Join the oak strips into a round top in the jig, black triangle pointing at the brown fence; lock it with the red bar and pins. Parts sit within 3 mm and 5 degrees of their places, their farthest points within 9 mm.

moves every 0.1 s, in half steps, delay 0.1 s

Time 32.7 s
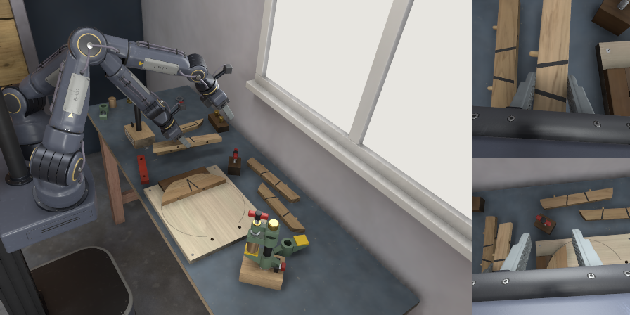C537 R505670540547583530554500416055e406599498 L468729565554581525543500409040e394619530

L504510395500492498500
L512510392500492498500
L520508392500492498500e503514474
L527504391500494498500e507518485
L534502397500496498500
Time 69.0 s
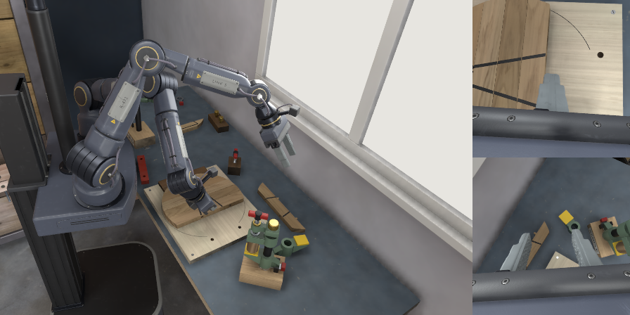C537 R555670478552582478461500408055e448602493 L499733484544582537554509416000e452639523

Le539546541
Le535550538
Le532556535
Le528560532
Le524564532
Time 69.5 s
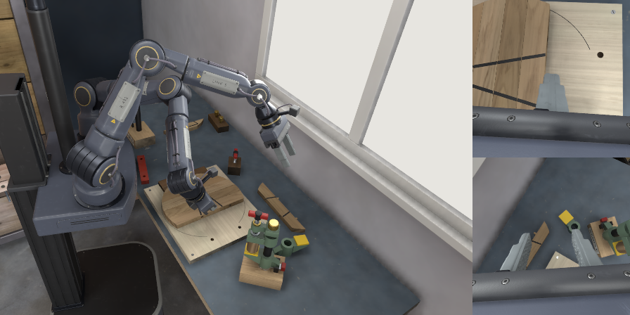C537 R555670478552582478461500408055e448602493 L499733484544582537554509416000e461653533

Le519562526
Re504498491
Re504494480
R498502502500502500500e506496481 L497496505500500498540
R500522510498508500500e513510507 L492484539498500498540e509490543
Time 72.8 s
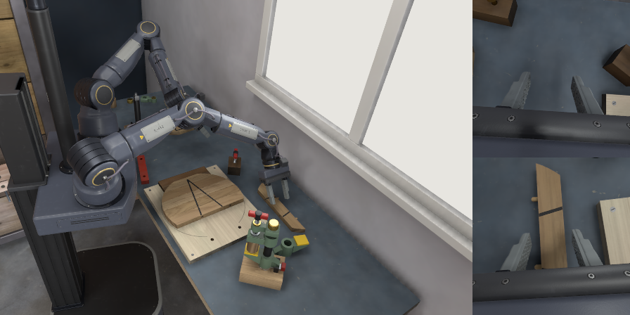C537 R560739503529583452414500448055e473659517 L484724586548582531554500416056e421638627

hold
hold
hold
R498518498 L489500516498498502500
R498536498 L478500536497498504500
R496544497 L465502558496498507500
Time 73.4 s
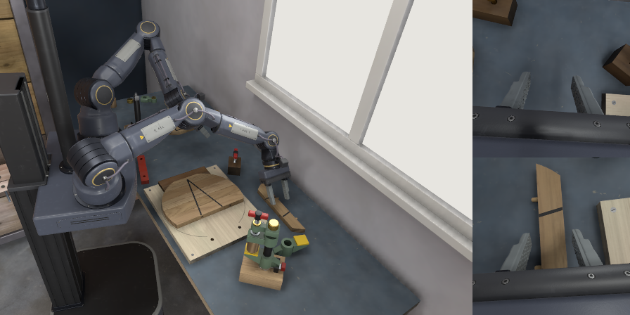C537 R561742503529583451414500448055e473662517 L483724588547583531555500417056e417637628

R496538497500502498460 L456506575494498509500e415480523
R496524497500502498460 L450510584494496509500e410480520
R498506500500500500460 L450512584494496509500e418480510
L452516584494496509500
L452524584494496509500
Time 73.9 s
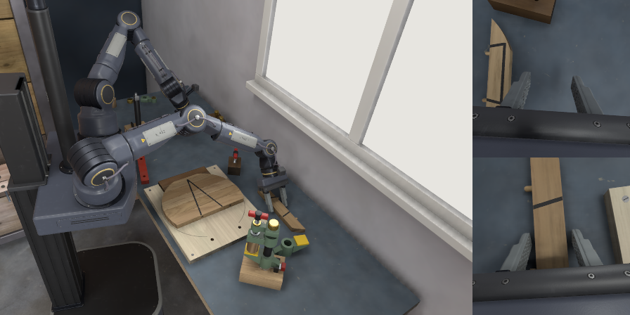C537 R560749503529582451414500449047e474666516 L471727610539588527557500418056e394630632

R498498498502500500460 L456532575494496507500
L459540569496496507500
L473542543
R498494498 L486540518500500502500
R498474498500500500500 L495522503
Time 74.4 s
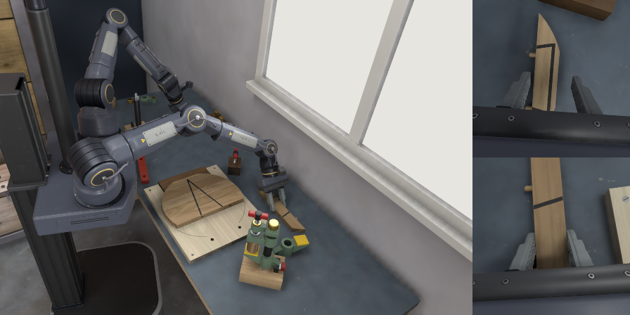C537 R560748503529583451414500449040e474665516 L462737627533591525559500420056e386634635

R496448497500498500500 L498506498
R486430491500488500500
R473424484500478500500
R463444482500470500500
R457468479500464500500
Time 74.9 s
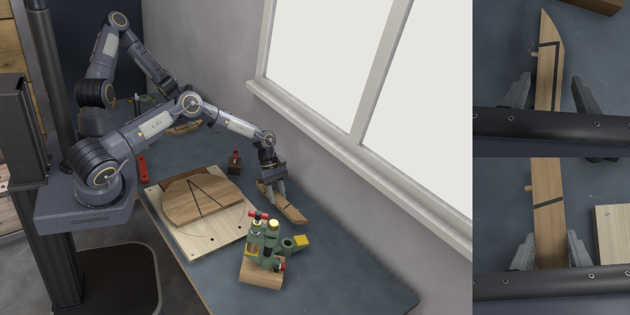C537 R557733501534583455421500439040e466646519 L461739627533591525559500420056e387635635

R454484476500462500500
R454490476500462500500
R454492476500464500500
R453494478500464500500
R453494480500464500500
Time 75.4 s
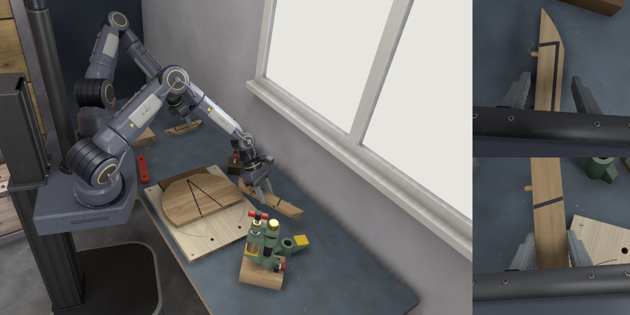C537 R544730495548583471447500415040e458627516 L462739627533591525559500420056e387635635

R453496478500462502500
R453496478500462502500
R452498478500462500500
R453498478500464500500
R452500478500462500500
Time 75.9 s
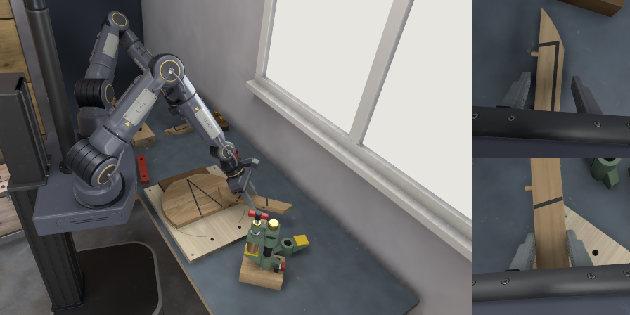C537 R532730490555583489481500402040e457615504 L462739627533591525559500420056e387635635

R452502478500462500500
R451504480500464500500
R451504480500462500500 L498498498
R449504479502462500500
R449504479502462500500
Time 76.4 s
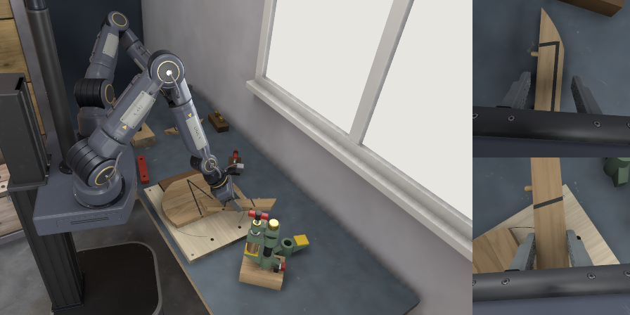C537 R519731485556583510518500402040e460609488 L461739627533591525559500420056e387635635

R449506479500464500500e516496452
R449512479500462500500e521504459
R451516480500464500500e526512464
R462522484500474502500e527522477
R476526489500484502500
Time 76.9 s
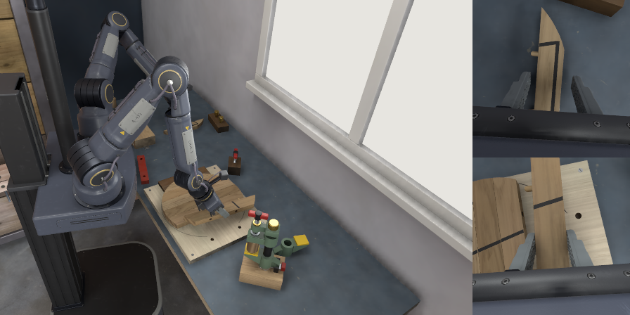C537 R506734480549583528549500413040e466610478 L461739627533591525559500420056e387635635

R489518494500492500500
R496506497
hold
hold
R498508500500498500500
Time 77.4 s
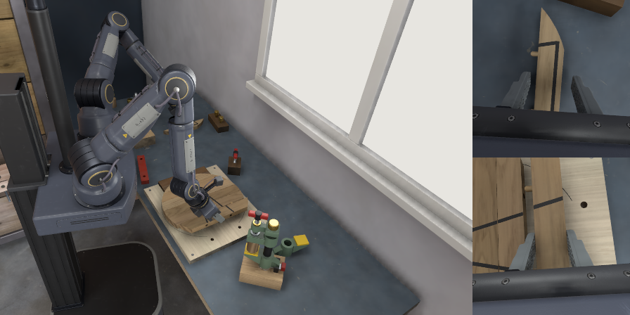C537 R504737479547583530554500416040e469613478 L461739627533591525559500420056e387635635

R498520500
R498524498
R498522498500500500510
R498514498500500498506
R498508498
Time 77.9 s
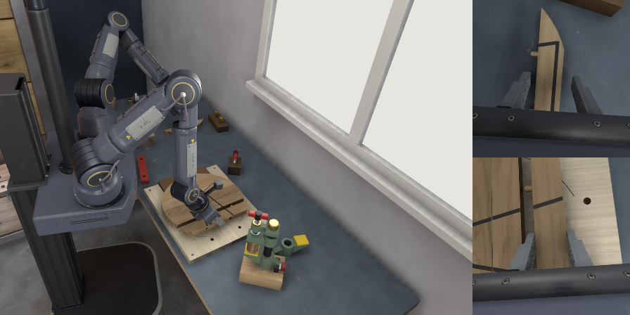C537 R504743479547583531555500416040e474619480 L462739627533591525559500420056e387635635

hold
hold
hold
hold
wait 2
R498484500
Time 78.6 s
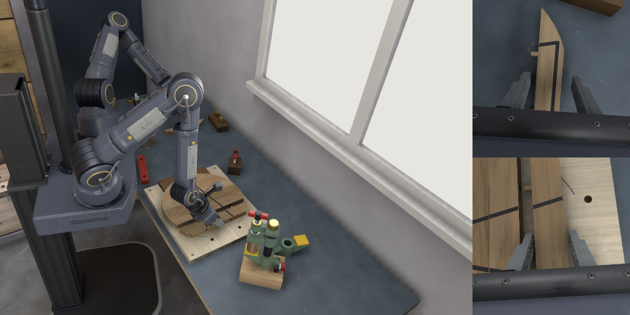C537 R504743479547582531555500416046e474619481 L461739627533591525559500420056e387635635

R498468500
R499462496e471462484
R506468491502500502460e474468476
R529478477505500505460
R551488462509500506460
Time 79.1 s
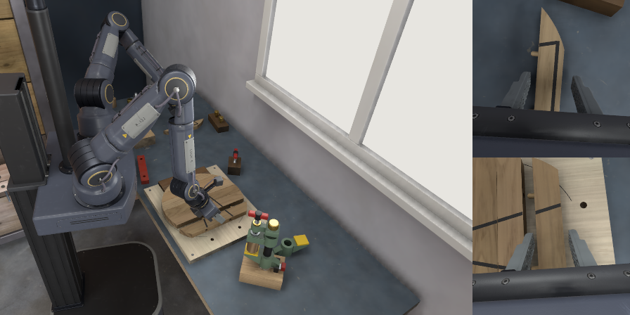C537 R505736478546583532555501416046e468611473 L461739627533591525559500420056e387635635

R556500458511500506500
R544514466509500504460
R524526483
R502532498
R487524516500500500500
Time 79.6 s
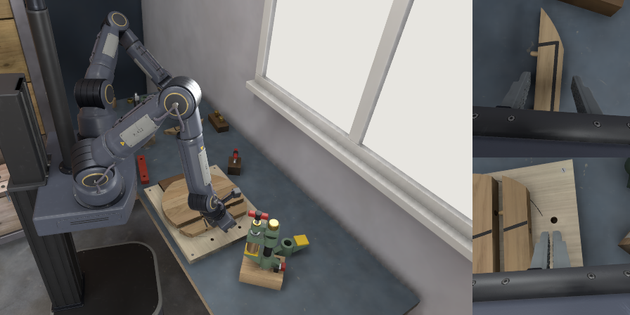C537 R516739471543582537555509417000e474617463 L462739627533591525559500420056e387635635

R481512525
R483504525e501502527
R486502518e499502522
R489500514e499500516
R491498514
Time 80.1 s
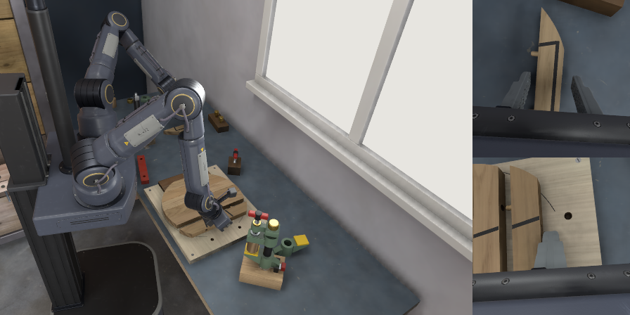C537 R512742476543582537554509417000e475618469 L461739627533591525559500420056e387635635

R493498513
R494498511
R491500514
R488500520
R483502525
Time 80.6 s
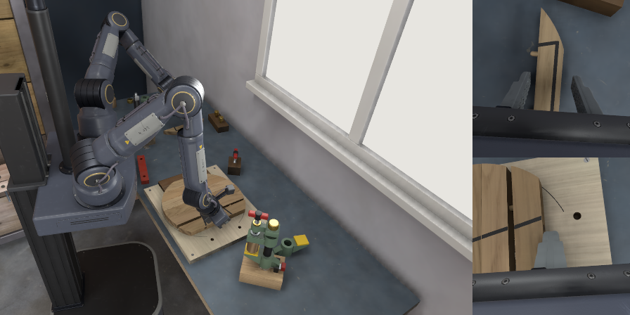C537 R511742479544582536554508416000e474617471 L462739627533591525559500420056e387635635

R480502528
R482502529
R484502529
R484502529
hold
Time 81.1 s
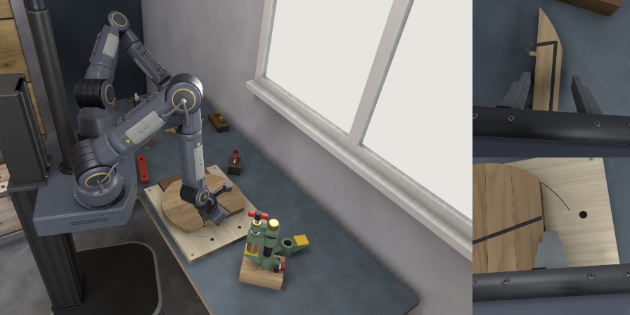C537 R510742481545582534552507415000e473617474 L462739626533591525559500419056e387635635

hold
R494502509 L494520507
R504496493 L493540513498500500500
R510480484e493486464 L496544509e500548520
R512460482e476468466 L498538502500500498460
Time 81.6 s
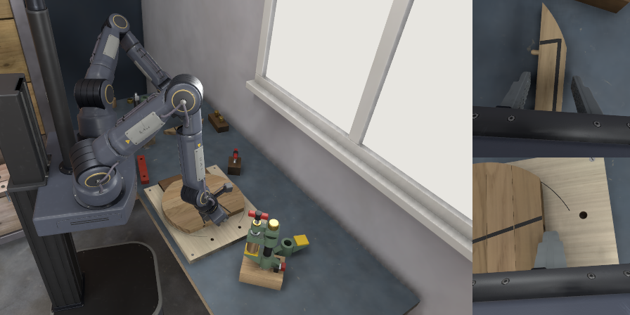C537 R510741480543582536555508417000e473616470 L461745629533591524560500420056e386641638

R507450487500504502500e463456470 L498522498500500498460
R503452495499506504500 L498504498500500500460
R500468500e471472461 L498498498500500500460
Re488490449 L498498498500500500490
Re497500444 L498498498500500500490
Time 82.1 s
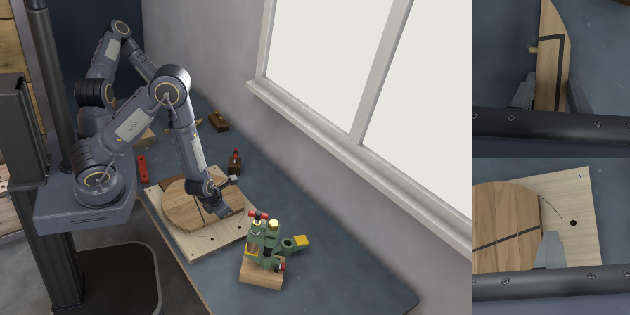C537 R512731478543583535552509415000e465607460 L461749628534591524559499420040e387645639

Re497502446 L500498498500500500490
Re496504450
Re498506453 L498498500
R500498498500500500540e497506456
R505472503497510505540e474486466
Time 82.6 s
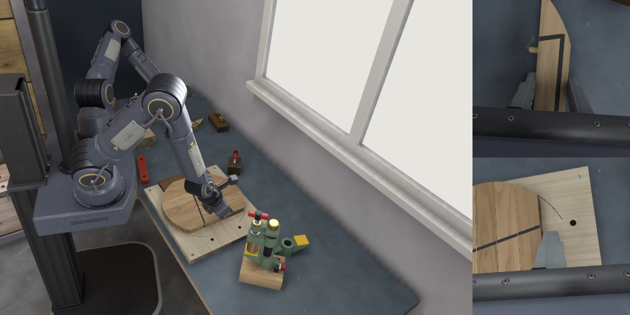C537 R512731478543583535552509415000e464608446 L461749628534591524559499420040e387645639

R512436511491522512540
R517416516489528514540e444468464
R520414514489532516540e454476476
R517420516490532518534e469482493
R515422515492530519500e478486506
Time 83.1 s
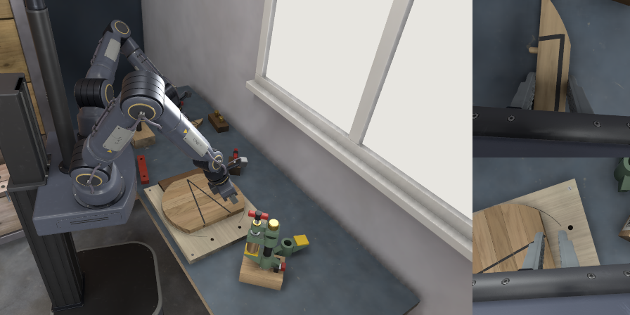C537 R517713482539590518530507405033e451601440 L461749628534591524559499420040e387645639

R508446510495520513500 Le511490496
R503476505 Le518478492
R500498498500502502500 Le525470487
R502482500499508506500 L498486498
R511450508496520511500 L498464498
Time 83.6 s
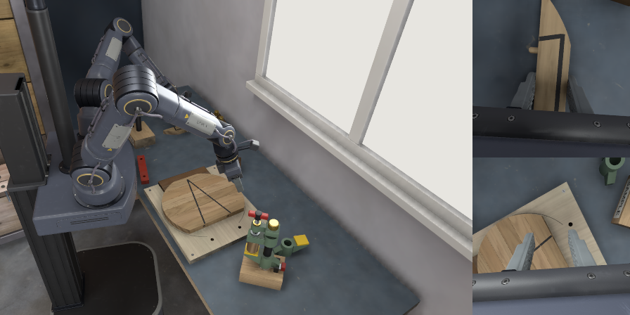C537 R519703484532594511517505402045e450600441 L461749628534591524559499420040e390639637

R515428517494528517500 L501444484
R514422519496530520500 L509434457
R515422517498532520500 L517444430
R515424517500532520500 L521468406
R514428519500530520500 L526488395
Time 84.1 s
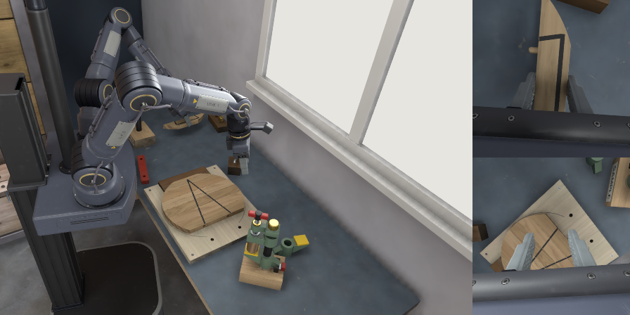C537 R523684488518598501489503401045e452600447 L463735618534591524560499420040e395629631

R514430519500530520500 L526500393500502500500
R511448517501526516500 L524504393
R506478509501518513500 L522504394
R501496504501512506500 L520500394500502500500
L520500394
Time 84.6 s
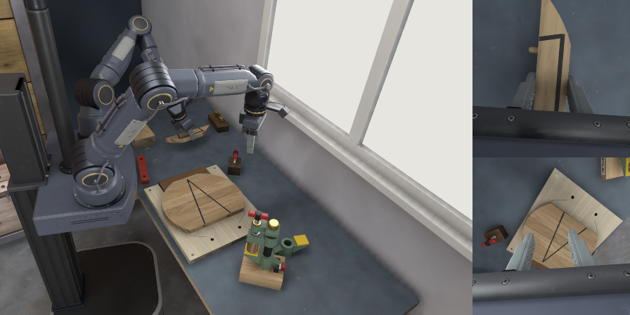C537 R526671493502600499466500406045e458603453 L471736586534591524558500419040e419638627

L518500393
L518498391e595534446
L518496393500502500500e589534437
L518496391
L518496391
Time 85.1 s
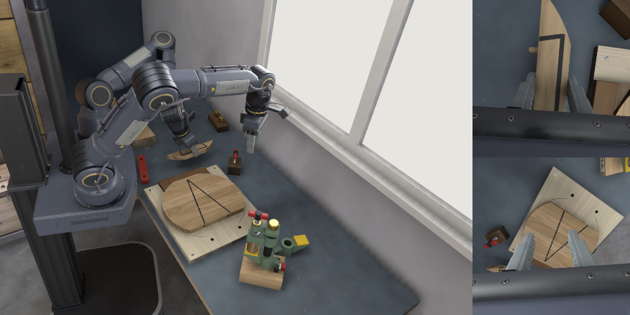C537 R526672493502600499466500406045e458602453 L476736559534591524558500418040e445646610

L520496396498502500500
R498498500 L522496396e558526416
L526496395e553528413
L529494398500502498500e545526413
L534494397e540548416
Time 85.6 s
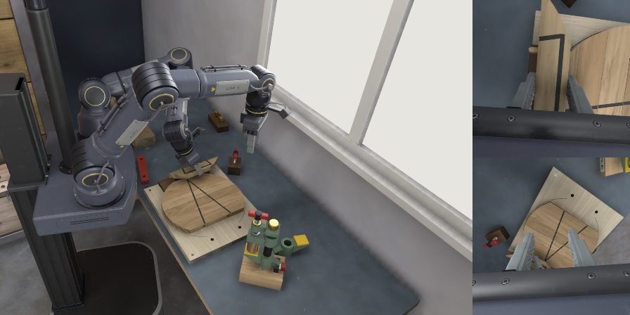C537 R527672493502600499466500406045e458602453 L483735531534591523557500418040e461652587

L536496397e534558423
L539496402498502500500e525544417
L541494400e519536410
L543496403e513536409
L545496403500502498500e507540406
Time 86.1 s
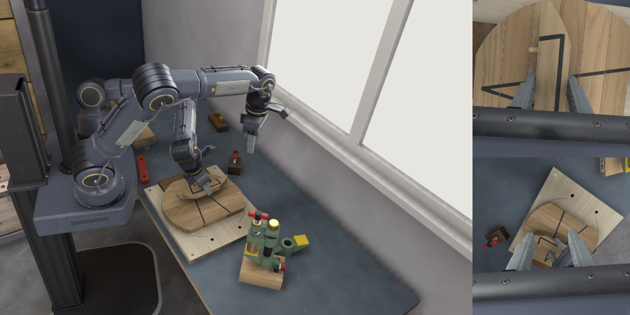C537 R527672493502600499466500406045e458603453 L493734503534591523556500417040e467664563

L547494403e501544408
Re504500501 L547496403498504498500e493554405
L546502405e485550403
Re506508499 L538512424e479532412
L527518448e483514433
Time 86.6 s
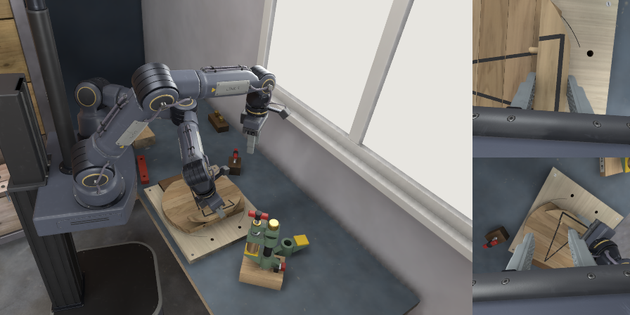C537 R527672493502600499466500406045e459603453 L506735477534591523555500416040e465676537

L515514475
L506508493
hold
hold
L498496502500500500500
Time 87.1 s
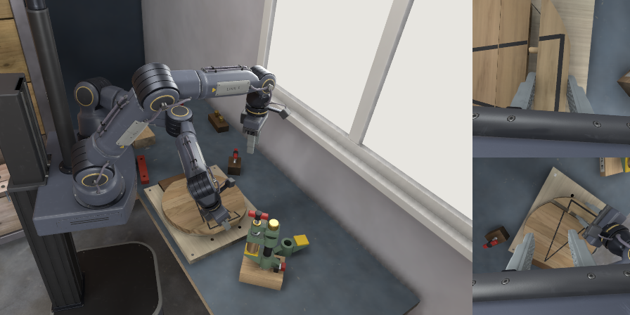C537 R527672493502600499466500406045e459602452 L509738472535591522555499416040e463677532

hold
hold
R497498504 L497496504
R497498505
L498496502
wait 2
L498508500
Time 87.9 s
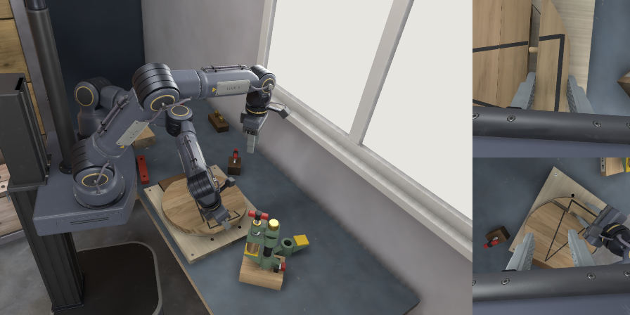C537 R527672493502600499466500406045e459602453 L509738472535591522555500416040e463677533

L498520500
L498524498
L498522498500500500510
L498516500500500500507
L500506502
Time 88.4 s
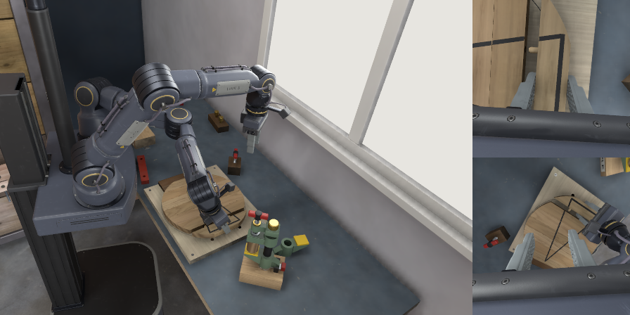C537 R527672493502600499466500406045e459602453 L509743471535591522555500416040e462679531

L498502502
hold
hold
hold
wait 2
L498482502
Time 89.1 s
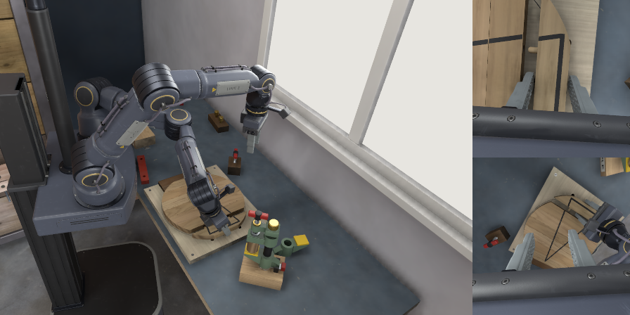C537 R527672493502600499466500406045e459602453 L509744471535591522555500416047e462680531

L498466502
L500462498
L501466496500500500460
L504476491500500500460
L505484485500500500460e492500478
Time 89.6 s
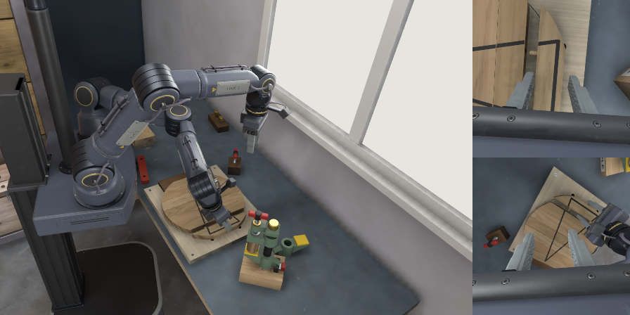C537 R527672493502600499466500406045e459602453 L510736470535591522555500416047e462675530

L506490479
L508494479500500500460
L508498481500500498500
L505502485
L502506488
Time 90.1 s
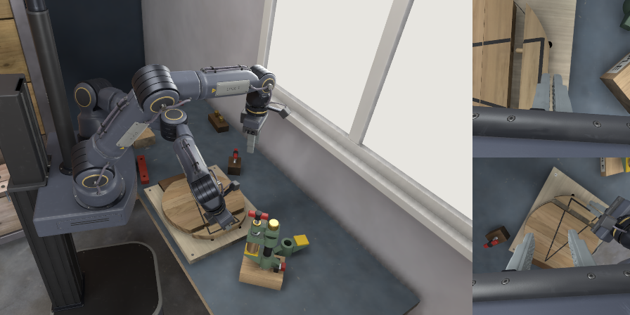C537 R527671493502600500466500406045e459603453 L512735464535591523555500416000e459675522

L501512494500500500500
L498524498
L498532502
L495524505502500500500
L494512509504500503500
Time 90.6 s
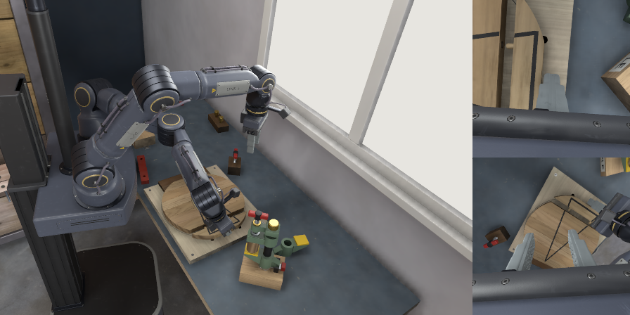C537 R527672493502600499466500406045e459603453 L512742464534591524555501416000e458678519

L491504512507500506500
L490500516511500506500
L491498514509500506500
L491498512
L489500516
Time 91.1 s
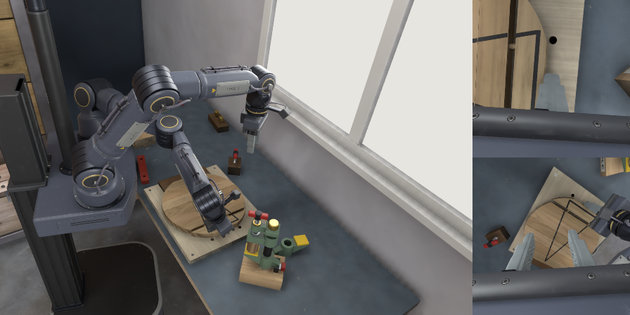C537 R527672493502600500466500406045e459603453 L511743466530591529554509417000e457678518

L487502522
L486504526
L484506527
L484506527
R495498503500500500500 L484508529
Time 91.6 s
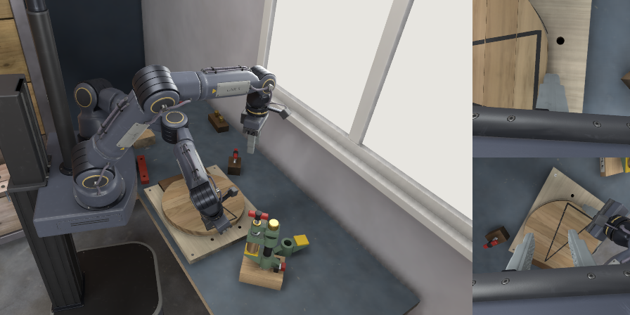C537 R527672493502600500465500406045e459603453 L510743469532591527553506416000e461678525

L484508529
hold
hold
hold
L494504509
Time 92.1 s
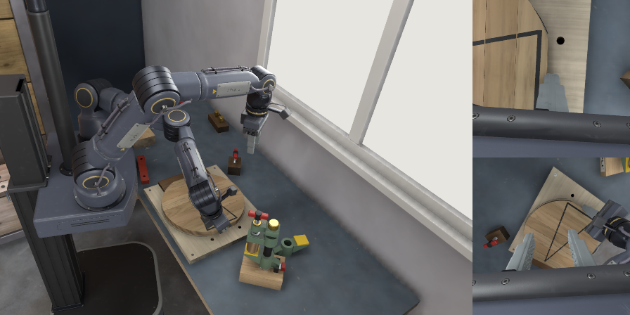C537 R527672493502600500466501406045e459603453 L509743469533591525553504415000e461677527

L502496492
L507478485
L510460484
L505458487498500498500
R498498500 L501462494493500494540
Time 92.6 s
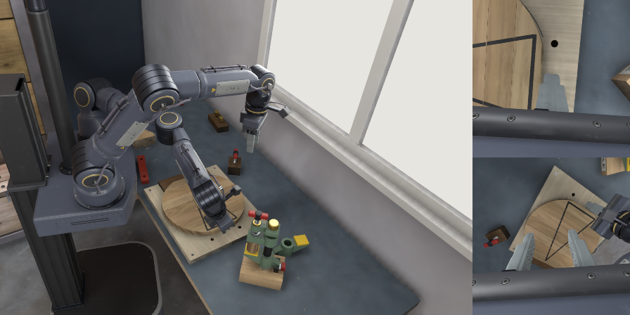C537 R526672494502600500466500406045e459603453 L511736466531591528554507416000e457674518

L500466500491500494540
L500468500491500494540
L498482500495500497540
L498492502498500498539
hold
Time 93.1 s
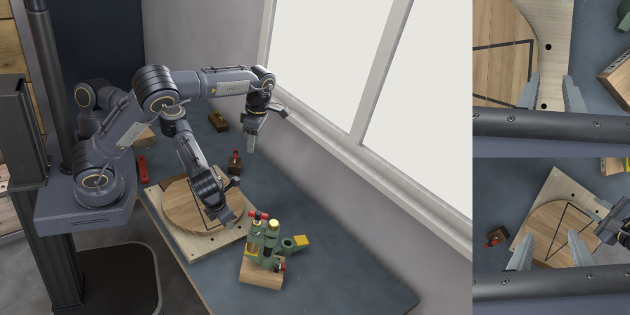C537 R526672493502600500466500406045e459603453 L512730465535591523554500416045e460670523

hold
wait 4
L498500502
hold
hold
hold
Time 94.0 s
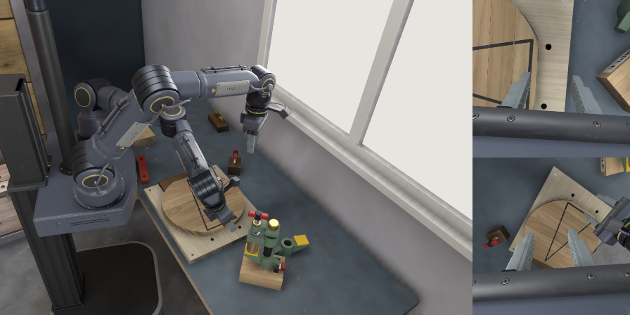C537 R526672493502600500466500406045e459603453 L512731465535591523554500416055e460671523

B496499500
B484496500
L494498501 B471492500
B465490500
B472492500
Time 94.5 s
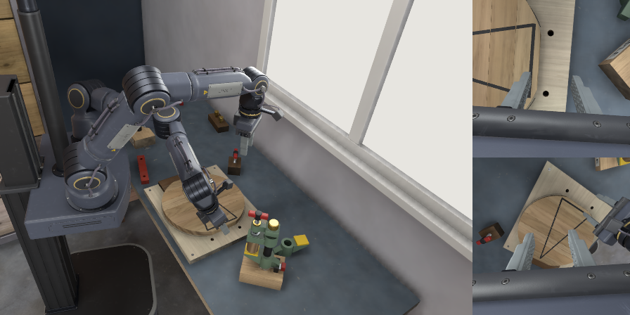C537 R516671487502600500466501406045e449603447 L502730459535591523554500416055e450670517

B486497500
hold
hold
hold
hold
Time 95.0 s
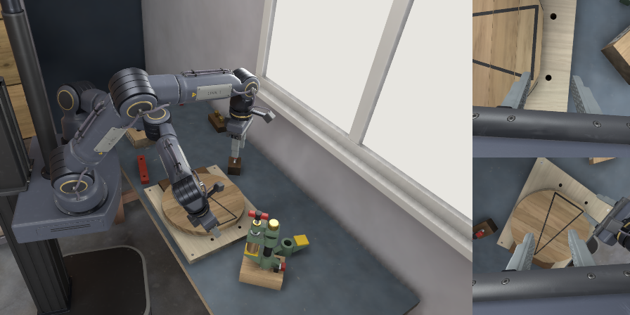C537 R515672487502600500466500406045e447604446 L500731458535591523555500416055e447671516

hold
hold
hold
hold
hold
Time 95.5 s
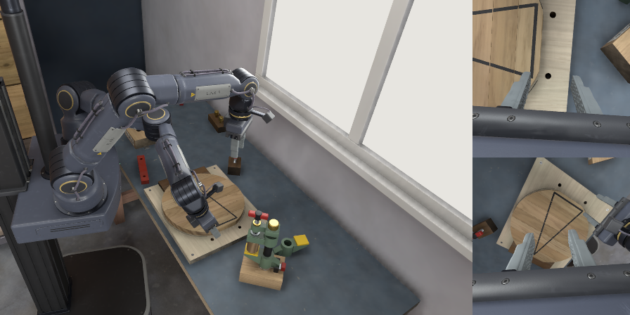C537 R514672486502600500466500406045e446603445 L499731458535591523554500416055e447671516

L495494523498506502500
L494488548497514505483
L492482576496522509500
L489478594494528511500e532492633
L489476604494530511500e520494641
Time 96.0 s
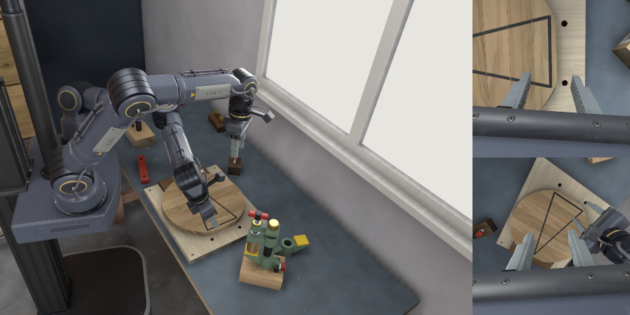C537 R514672486502600500466500406045e446603445 L498728472533593515541500409047e454668538

Re502502500 L488478606495530513500e507496632
L486480605497532514500e497494624
L487478603497532514500e488494616
L486482605499530514500e479500612
R495500503 L488480608499530514500e475502603
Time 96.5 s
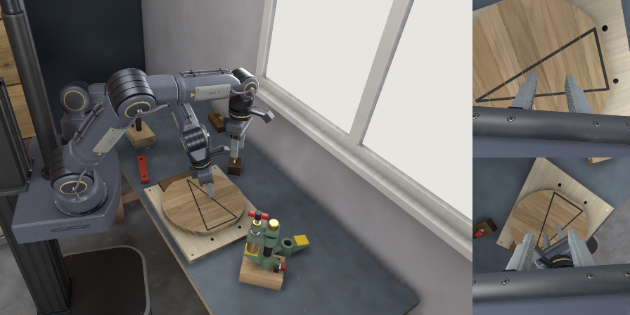C537 R514671486502600500466501406045e446604445 L495722501524597503512500401038e452666572

R479508512502506502500 L486486607499532514500e467504599
R460516524503512507500 L486488605499532514500e463498590
R437528540504516511500 L486492607501530513500e461498580
R420536551506520511500 L488492608503530513500e458502575
R413542555507524514500 L486494607503532513500e458502567
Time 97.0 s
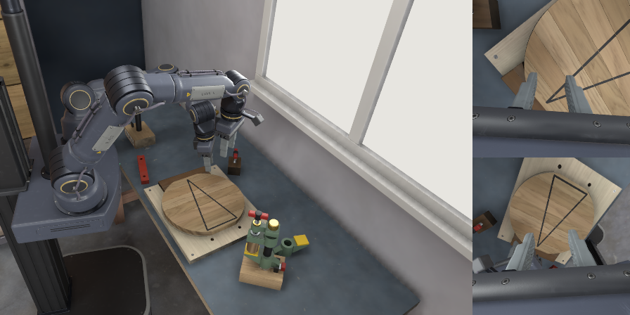C537 R502678494495600503455500411045e443601446 L492720530512599498483500401038e442667596

R415542556507526514500 L486496607503532513500e457498560
R417544554507524514500 L486500607505532513500e458500553
R415544554510524512500 L488502608505532513500e460500547
R415546556512524513500 L487504610505532513500e463498539
R417546554512522513500 L488506608508530512500e464500535
